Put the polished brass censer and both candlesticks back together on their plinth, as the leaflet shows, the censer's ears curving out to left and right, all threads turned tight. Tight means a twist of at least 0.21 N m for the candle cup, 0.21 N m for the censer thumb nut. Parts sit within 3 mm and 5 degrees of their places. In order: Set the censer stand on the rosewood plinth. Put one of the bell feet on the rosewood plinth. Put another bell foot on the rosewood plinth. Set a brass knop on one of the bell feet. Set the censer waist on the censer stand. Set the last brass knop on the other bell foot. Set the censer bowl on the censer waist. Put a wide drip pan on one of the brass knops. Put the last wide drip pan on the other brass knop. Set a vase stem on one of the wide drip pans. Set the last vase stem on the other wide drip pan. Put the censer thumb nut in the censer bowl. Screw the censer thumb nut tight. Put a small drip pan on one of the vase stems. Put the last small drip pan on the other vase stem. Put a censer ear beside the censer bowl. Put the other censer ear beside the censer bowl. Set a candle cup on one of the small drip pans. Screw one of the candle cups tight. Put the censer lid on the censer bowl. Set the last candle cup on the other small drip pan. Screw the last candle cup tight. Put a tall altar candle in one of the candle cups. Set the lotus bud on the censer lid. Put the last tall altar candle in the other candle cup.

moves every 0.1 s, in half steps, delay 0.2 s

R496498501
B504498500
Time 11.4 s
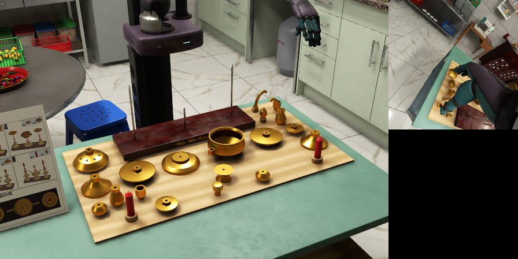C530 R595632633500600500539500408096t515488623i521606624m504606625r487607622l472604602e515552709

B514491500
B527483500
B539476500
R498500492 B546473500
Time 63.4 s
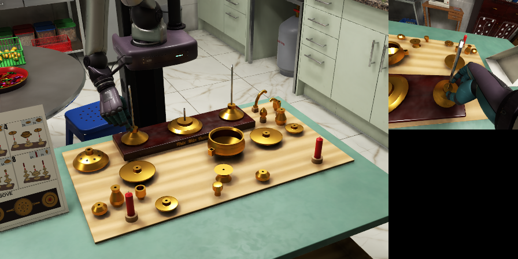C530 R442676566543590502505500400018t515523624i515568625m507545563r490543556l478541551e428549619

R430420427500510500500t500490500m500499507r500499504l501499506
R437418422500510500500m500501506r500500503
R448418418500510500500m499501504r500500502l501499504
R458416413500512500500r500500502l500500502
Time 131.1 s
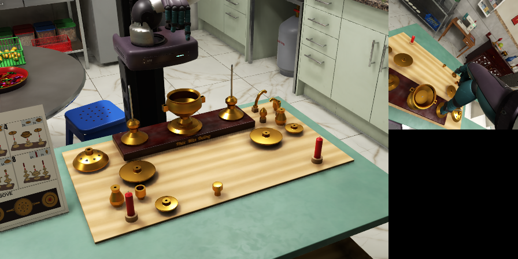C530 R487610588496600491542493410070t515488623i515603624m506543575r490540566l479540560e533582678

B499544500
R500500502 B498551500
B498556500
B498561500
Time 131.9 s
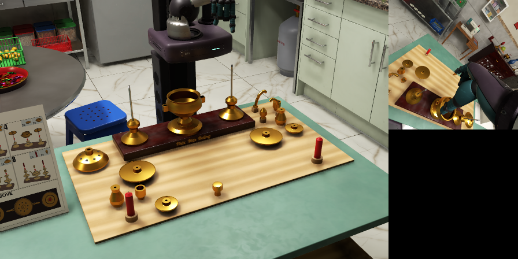C530 R528610607496600491542493410070t515488623i515603624m506543575r490540566l479540560e577582698

B498558500
B498553500
B498547500
B499540500
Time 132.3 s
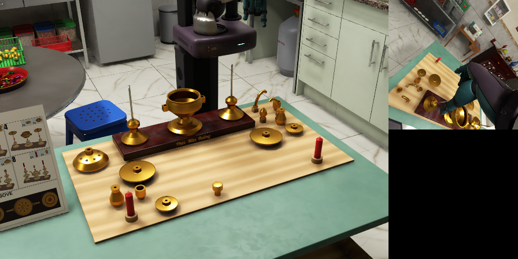C530 R552610618496599491542493410070t515488623i515603624m506543575r490540566l479540560e600582708

B499531500
B500521500
B500511500
hold
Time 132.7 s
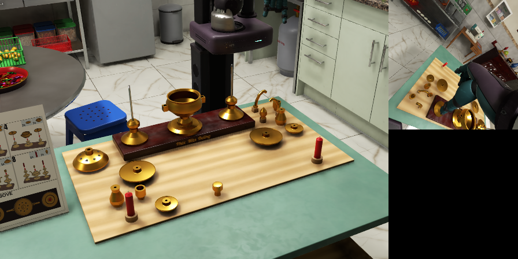C530 R567610625496599491542493410070t515488623i515603624m506543575r490540566l479540560e613581714

hold
hold
hold
hold
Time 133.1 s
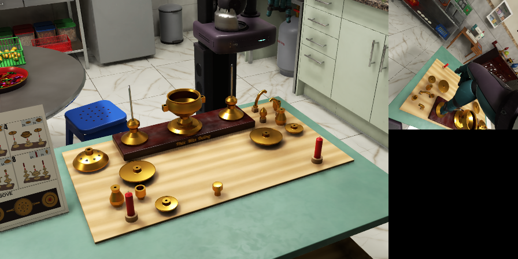C530 R568610625496600491542493410070t515488623i515603624m506543575r490540566l479540560e613581714

hold
hold
R477512484498510498500t500505501i500494501
R455526466497520493500t500511501i500488501
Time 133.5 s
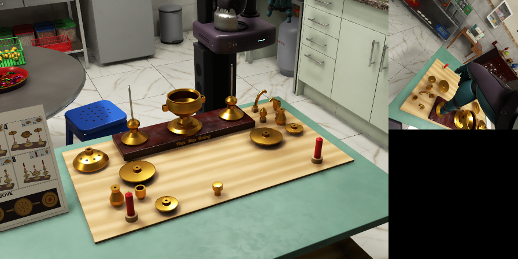C530 R568610625496600491542493410070t515488623i515603624m506543575r490540566l479540560e613582715

R431542445495530491500t500515501i500489500
R415548432496536489500t500513500
R405554426494542487500t500512500i500492499
R402556424494544487500t500512500i500488500
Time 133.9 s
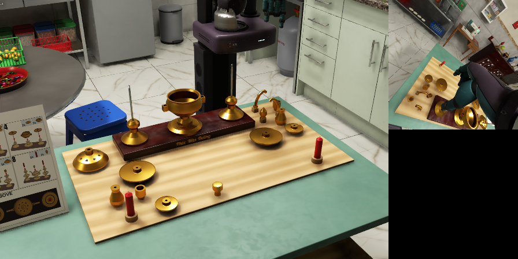C530 R562614620498599490533491406054t515498624i515591626m506543575r490540566l479540560e614581708

R402558424494544487500t500513500i500487500
R402556424494544489500t500505500i500496500m500500499e476508386
R400558423492544488500t501515498i501487498m500500497r500501498l500500498e471514387
R402558424492544488500t500502500i500497500m500501500r500501500l500499500e467520388
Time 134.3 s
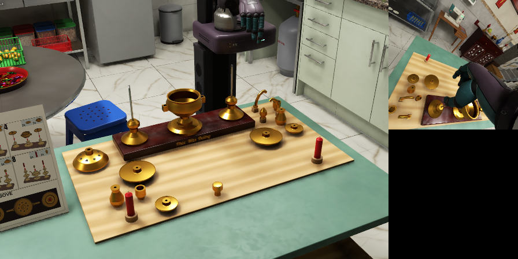C530 R544626604504599487504487401031t515515624i515579625m506543575r490540566l479540560e610578684

R402558424492544486500t500499500r499500500e462524392
R402556426494544487500t500496501m500500501r500500501l500500501e460530395
R402556424494544489500e455536401
R404558424494544489500e452540406
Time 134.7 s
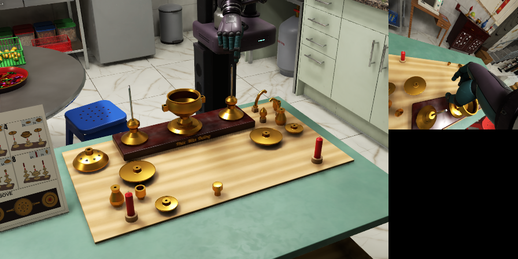C530 R527636590507598482476484404026t515518624i515575625m506544574r490540566l479539560e603582664

R404558424492544488500e451542412
R404558424492544488500e446546415
R404558424494544487500e443544421
R404558422494544487500e440544426
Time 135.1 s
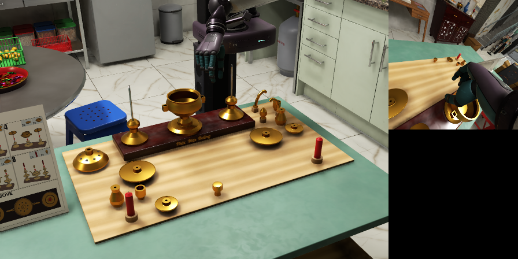C530 R510646576509597476450484415026t515518625i515575625m506543574r490541566l478539560e594589648

R404558422494544489500e435544432
R406558422494544489500e428546434
R406558424492544488500e425544440
R409554427492542488500e424544446
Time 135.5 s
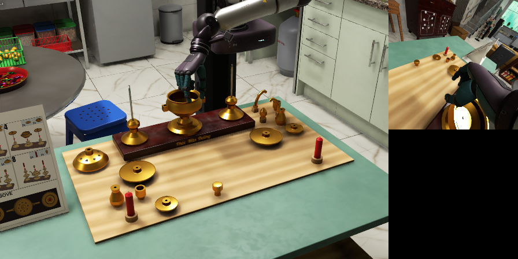C530 R493657562510595471428487432026t515518625i515575625m506543574r490541566l478539560e581596635

R425544440494534491500e434534458
R442536461497526493500e425464474
R468520474499516496500e424412493
R489502484e444414504
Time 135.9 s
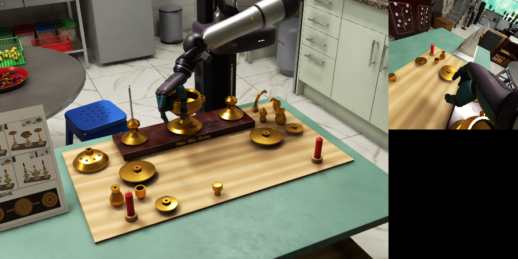C530 R479665551509594466414490449026t515518625i515575625m506543574r490541566l478539560e571601627

R501494492498502502500
hold
hold
hold
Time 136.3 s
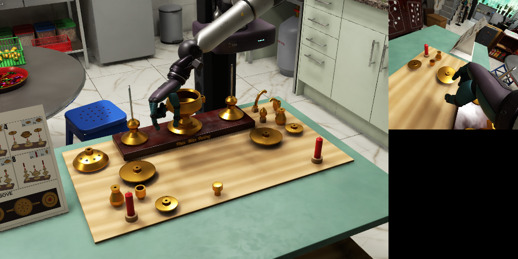C530 R475668547508593464411491456026t515518625i515575625m506543574r490541566l478539560e561589627

hold
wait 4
R500474502502494500500
R500446502506488499500
R498412502510482500500
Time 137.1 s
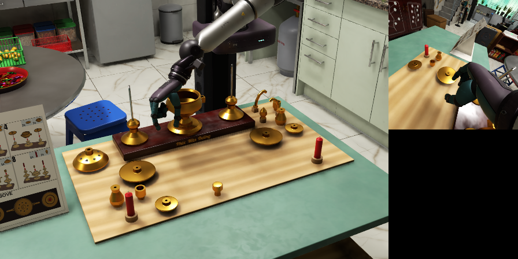C530 R476667547508593465411491455026t515518625i515575625m506543574r490541566l478539560e561588627

R498394502512478500500
R498382500514474500500
R498378500514474500500
R498380500514474500500
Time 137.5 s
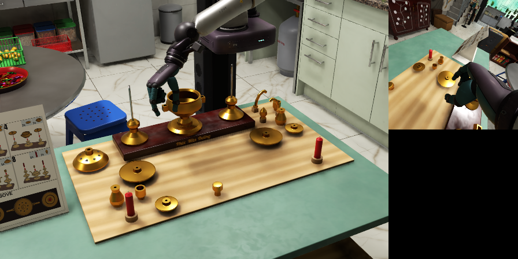C530 R475650547512595473418494443026t515518625i515575625m506543574r490541566l478539560e559580630

R498386502514476500500
R500406502512480502500
R498430502508484501500
R500462500
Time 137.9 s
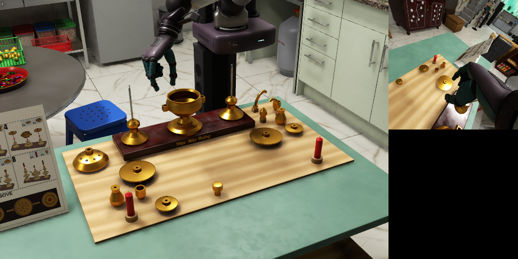C530 R475630547514598483427499432026t515518625i515575625m506543574r490541566l478539560e554573632

R500482502
hold
hold
hold
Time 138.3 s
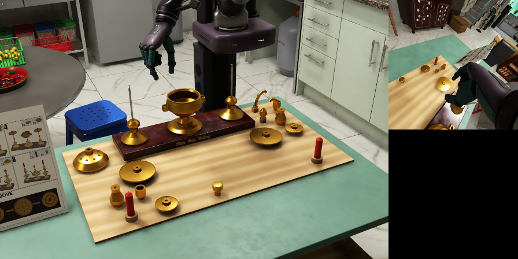C530 R475625547515598485430500429026t515518625i515575625m506543574r490541566l478539560e553571633

hold
R500498500498500500500
R501498492494498499500
R503496482488496498500e499506496
R503494470482496499500
R505490460476496500500
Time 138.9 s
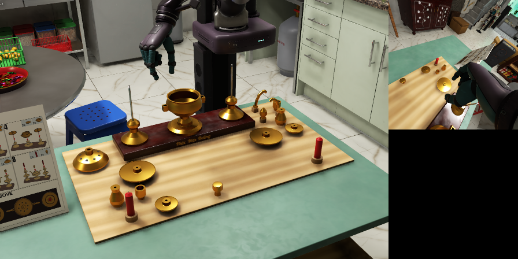C530 R476625545516597482431498428026t515518625i515575625m506543574r490541566l478539560e552571633

R503486452469496501500
R499482447464498500500e492502499
R493476446458502499500e491504496
R487474447456508498500
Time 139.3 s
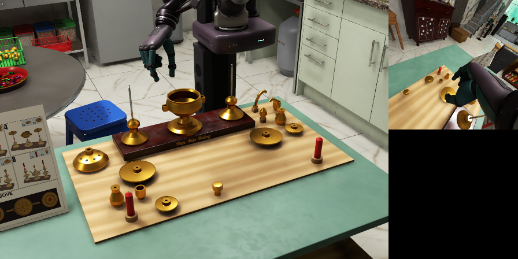C530 R476623536516593466433486428026t515518625i515575625m506543574r490541566l478539560e551571632

R476472453453516500500
R466474461455522500500e488500498
R454478473458530499500e486498498
R444484486462536497500e484498497
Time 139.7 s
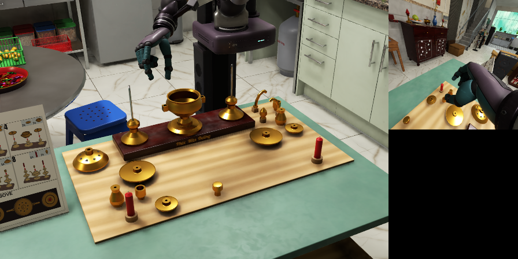C530 R472618526513580441427468439026t515518625i515575625m506543574r490541566l478539560e549572632

R433494502468544494500e484500497
R428506516477548494500e484500497
R430520530488552490500e484498499
R438532540499552486500e482494501
